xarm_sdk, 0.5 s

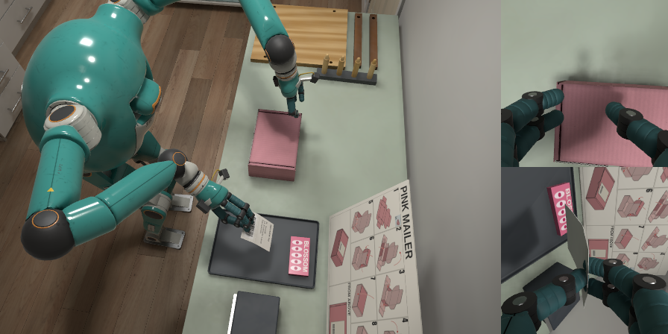R 511 -358 185, 76 -30 -58, 61 0 79, 0, tips 0 -5 144, 12 7 146, -12 6 146. L 603 42 177, 24 7 -97, 0 -100 -7, 40, tips 0 29 145, 12 -28 147, -12 -28 147. Base. Camera 608 -721 1095, -10 50 -86, 99 15 -3
right.set_servo_cartesian([511.0, -358.3, 184.5, 126.2, 10.5, 75.9])
right.set_gripper_position(0)
right.move_thumb(0.0, -4.6, 143.6)
right.move_index(11.5, 7.0, 145.9)
right.move_middle(-11.5, 6.1, 146.0)
left.set_servo_cartesian([602.9, 41.9, 176.6, -175.8, -13.9, -1.0])
left.set_gripper_position(269)
left.move_thumb(0.0, 29.2, 145.5)
left.move_index(11.5, -27.8, 146.8)
left.move_middle(-11.5, -27.9, 146.6)
base.move(0.0, 0.0, 0.0)

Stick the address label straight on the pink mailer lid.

right.set_servo_cartesian([529.0, -213.2, 184.3, 122.9, 9.4, 75.2])
right.move_thumb(0.0, 17.5, 130.5)
right.move_index(11.5, -13.1, 135.0)
right.move_middle(-11.5, -14.3, 134.5)
left.set_servo_cartesian([603.0, 42.1, 177.0, -175.8, -14.0, -1.0])
left.set_gripper_position(273)
left.move_thumb(0.0, 29.7, 146.1)
left.move_index(11.5, -28.1, 146.9)
left.move_middle(-11.5, -28.4, 146.9)
base.move(-0.1, 0.1, 0.0)
